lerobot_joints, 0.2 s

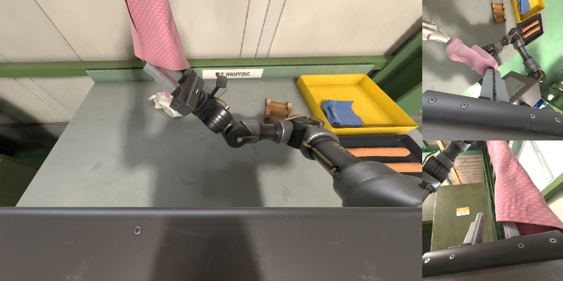R joints 60 12 -89 113 42 5 -127, 429 126 339, 14 69 71, 98 -19 0, 32. L joints 163 11 -140 64 -52 97 -53, 458 135 582, -3 -48 -88, -59 -70 40, 2. Torso joints 632. Base. Head 0 58. Camera 119 0 514, 53 0 -85, 0 -100 0
{"right_j1.pos": 59.7, "right_j2.pos": 11.7, "right_j3.pos": -88.9, "right_j4.pos": 113.2, "right_j5.pos": 42.2, "right_j6.pos": 5.4, "right_j7.pos": -126.8, "right_grip.pos": 29, "left_j1.pos": 162.8, "left_j2.pos": 10.8, "left_j3.pos": -139.9, "left_j4.pos": 63.8, "left_j5.pos": -52.0, "left_j6.pos": 96.6, "left_j7.pos": -52.8, "left_grip.pos": 2, "t1.pos": 632.4, "forward.pos": 0.0, "left.pos": 0.0, "turn_left.pos": 0.0, "pan.pos": 0.0, "tilt.pos": 58.0}

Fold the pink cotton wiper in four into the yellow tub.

{"right_j1.pos": 59.8, "right_j2.pos": 10.7, "right_j3.pos": -88.8, "right_j4.pos": 112.1, "right_j5.pos": 41.8, "right_j6.pos": 5.1, "right_j7.pos": -126.8, "right_grip.pos": 27, "left_j1.pos": 162.8, "left_j2.pos": 10.8, "left_j3.pos": -139.8, "left_j4.pos": 63.8, "left_j5.pos": -52.0, "left_j6.pos": 96.6, "left_j7.pos": -52.8, "left_grip.pos": 0, "t1.pos": 632.4, "forward.pos": -0.2, "left.pos": 0.0, "turn_left.pos": 0.0, "pan.pos": 0.0, "tilt.pos": 58.0}
